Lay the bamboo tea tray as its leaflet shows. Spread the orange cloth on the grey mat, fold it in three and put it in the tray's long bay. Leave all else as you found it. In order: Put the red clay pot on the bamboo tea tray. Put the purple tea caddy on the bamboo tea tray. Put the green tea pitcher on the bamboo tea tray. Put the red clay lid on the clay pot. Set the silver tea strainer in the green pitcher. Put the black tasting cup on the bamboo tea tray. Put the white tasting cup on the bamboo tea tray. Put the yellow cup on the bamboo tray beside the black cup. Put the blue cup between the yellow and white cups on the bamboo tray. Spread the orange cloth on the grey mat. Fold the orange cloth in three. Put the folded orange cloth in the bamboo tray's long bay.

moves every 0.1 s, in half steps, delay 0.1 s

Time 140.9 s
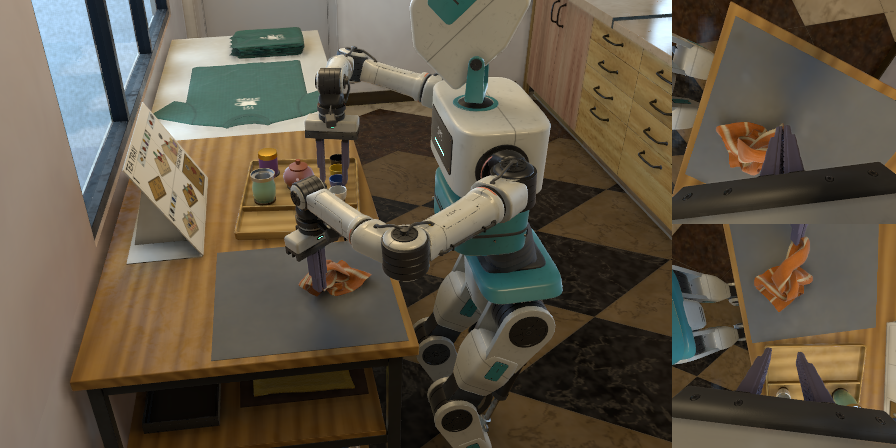C532 R493712645500600500401500517045e506660717 L482744577505600508426509434002e527677514

L463444433516488487500
L462462430515486489500
L459480427513484490500
L458504429511486489500
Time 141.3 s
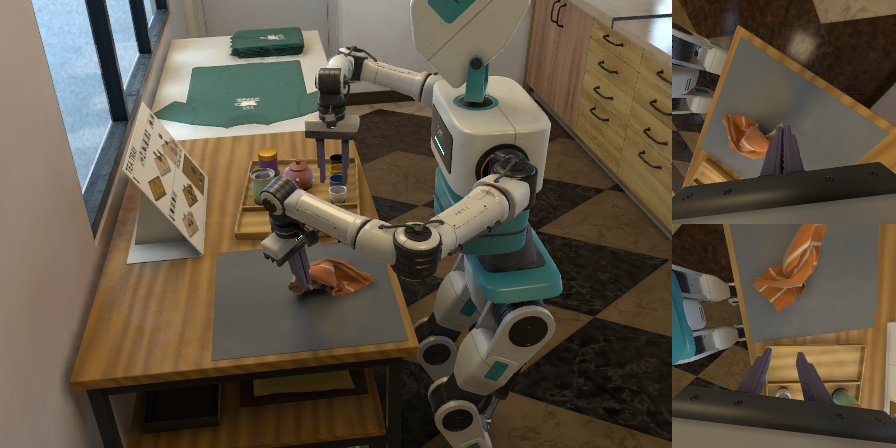C532 R493712645500600500401500517045e506660717 L475731562513597522434525429002e530674510

L461526432508486490500
L466542436505488493500
L469550444502490494500
L474548457502492496500
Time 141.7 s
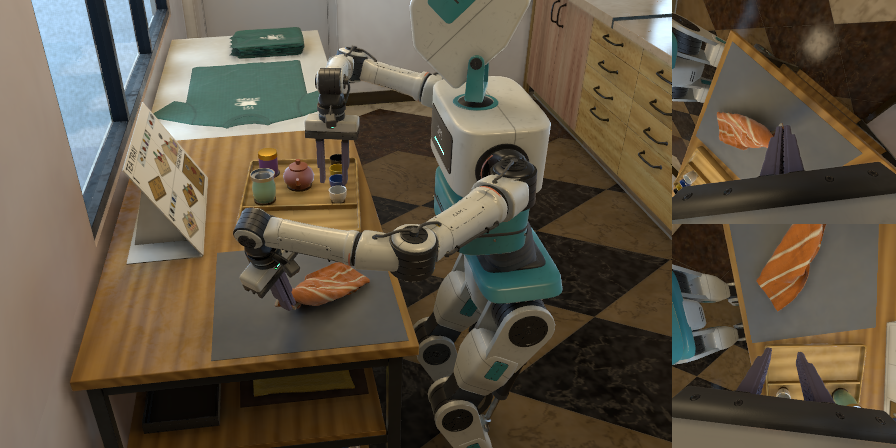C532 R493711645500600500401500517045e506660717 L466736547517593531444535425002e529676512

L481540468501494498500
L488528478
L493516486498498499500
L496508494
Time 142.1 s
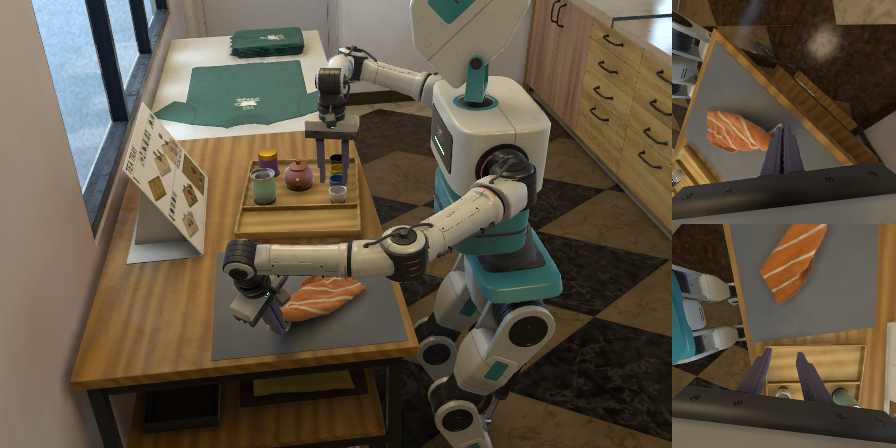C532 R493711645500600500401500517045e506660717 L462744540518593533448538423002e525680516

hold
hold
L500500500
R501502498
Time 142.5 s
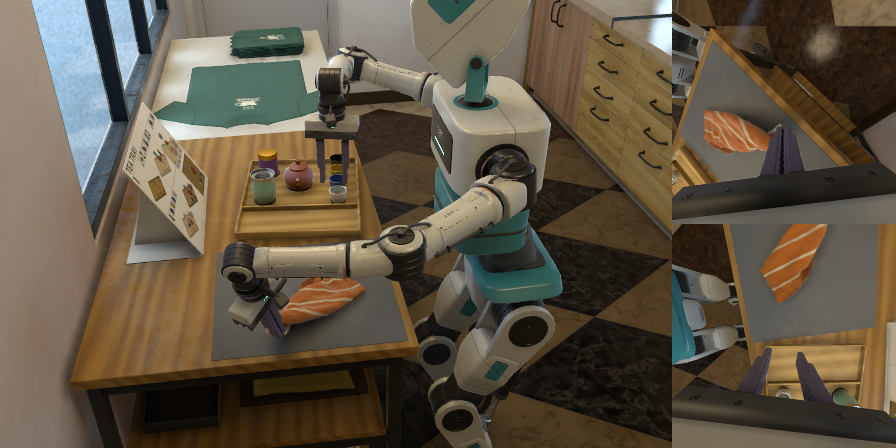C532 R493711645500600500401500517045e506660717 L462745539518593532449537423002e525680517

R501508492500496500500
R503516482500492500500
R506530466500484500500
R510544450500478500500
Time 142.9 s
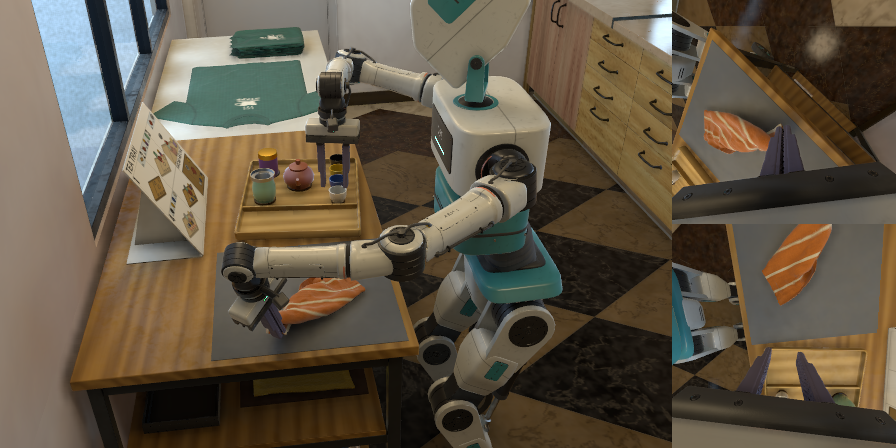C532 R493714642500600500401500512045e505660716 L462745539518593532449537423002e525680517

R511556435500472500500
R513566425500466500500
R514570419500464500500
R514570419500462500500
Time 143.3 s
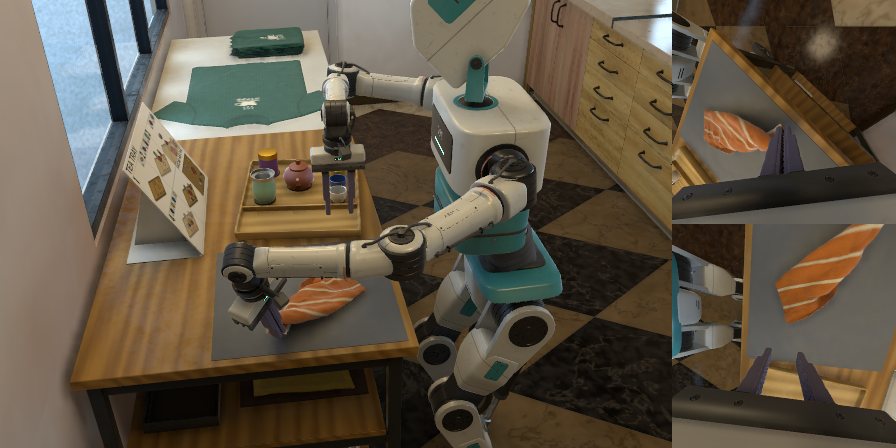C532 R496727627500600500401500489045e500666704 L462745539518593532449537423002e525680517

R514570424500464500500
R513568427497468501500
R510560439497474501500
R507548455497480501500
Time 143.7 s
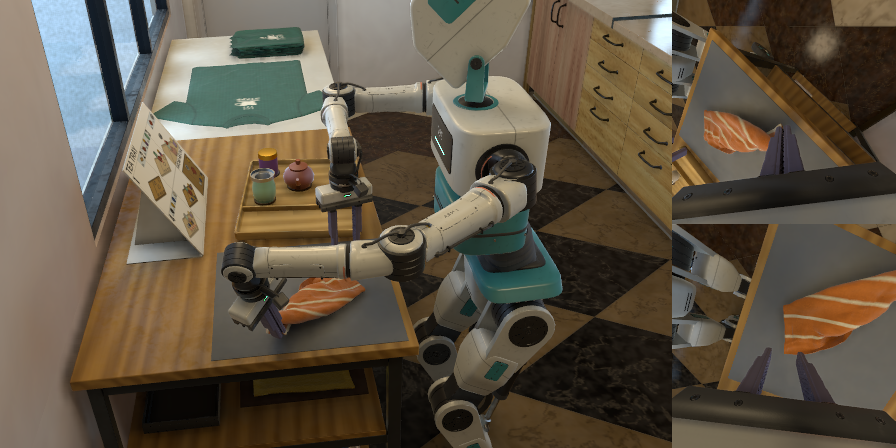C532 R499742611500600501407500464045e497674687 L462745539518593532449537423002e525680517

R504534474498488499500
R501520487500494500500
R501510498
R500502500
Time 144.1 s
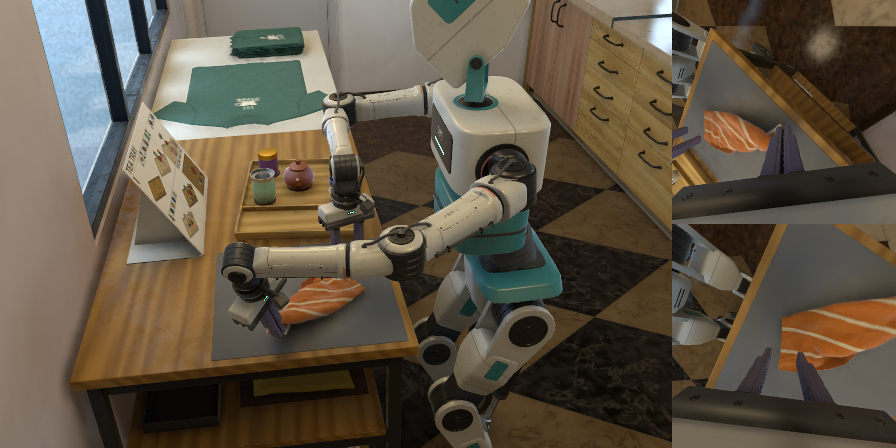C532 R500749606500600501410501456045e497678680 L462745539518593532449537423002e525680517

hold
hold
R500508500
R500518500
R500530500
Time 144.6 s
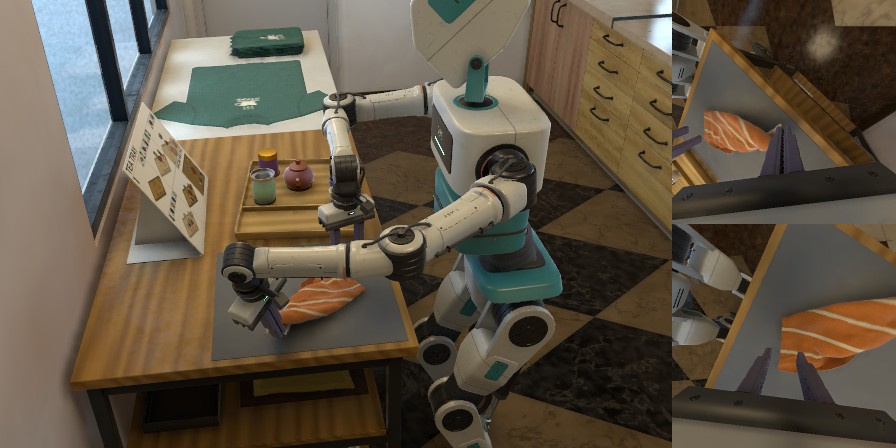C532 R500750606500600500410500456045e498678680 L462745539518593532449537423002e525680517

R500538500497500501500
R500540500
R499532502
R500520500
